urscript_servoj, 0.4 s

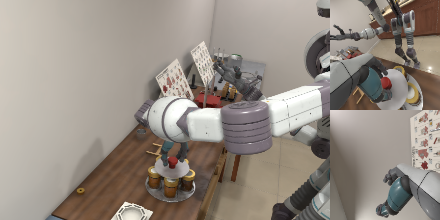R joints 0 5 21 128 129 -34 22, 497 -283 389, 24 66 71, 94 -35 1, 80, tips 21 7 153, 33 108 155, 9 108 155. L joints 103 58 -107 96 125 -72 -98, 581 283 134, 0 1 -100, 56 83 1, 52, tips 21 -22 154, 34 -94 154, 9 -94 155. Torso joints 524. Base. Camera 307 1305 862, 27 -86 -43, -94 -33 7
servoj([0.0002, 0.0895, 0.3618, 2.2368, 2.2487, -0.5893, 0.3803]) # right
rq_move(83) # right
set_thumb([0.021, 0.007, 0.153]) # right
set_index([0.033, 0.108, 0.155]) # right
set_middle([0.009, 0.108, 0.155]) # right
servoj([1.8016, 1.0120, -1.8723, 1.6799, 2.1769, -1.2512, -1.7080]) # left
rq_move(145) # left
set_thumb([0.021, -0.022, 0.154]) # left
set_index([0.034, -0.094, 0.154]) # left
set_middle([0.009, -0.094, 0.155]) # left
set_torso([0.524])
set_base([0.000, 0.000, 0.0000])

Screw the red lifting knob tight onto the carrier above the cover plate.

servoj([0.0020, 0.0899, 0.3618, 2.2384, 2.2490, -0.5876, 0.3816]) # right
set_index([0.034, 0.108, 0.154]) # right
set_middle([0.009, 0.109, 0.155]) # right
servoj([1.8395, 1.1791, -1.9326, 1.8636, 2.0559, -0.8042, -1.0897]) # left
rq_move(144) # left
set_torso([0.523])
set_base([0.000, 0.000, 0.0001])
